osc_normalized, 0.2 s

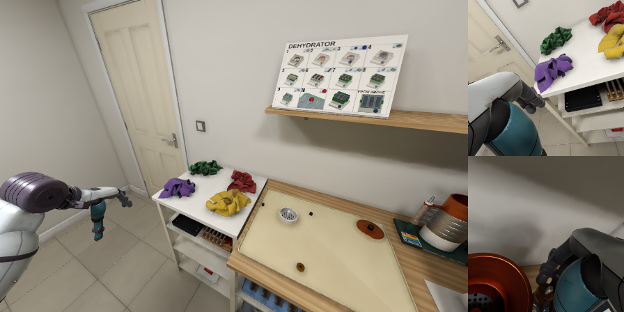R 760 -838 221, 2 -3 -100, 58 -81 4, 19, tips 18 39 153, 35 78 155, 9 77 155. L 419 552 211, 0 0 -100, -98 -18 0, 119, tips 21 14 152, 30 -130 154, 6 -130 154. Base. Camera 136 23 683, 86 22 -47, 25 -97 0

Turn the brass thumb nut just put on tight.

[0.000, 0.000, 0.000, 0.000, 0.000, 0.000, 0.94, -0.008, -0.020, 0.002, 0.001, 0.008, 0.001, 0.003, 0.014, 0.000, 0.000, 0.000, 0.000, 0.000, 0.000, 0.000, -1.00, 0.000, 0.000, 0.000, 0.000, 0.000, 0.000, 0.000, 0.000, 0.000, 0.000, 0.000, -0.002]
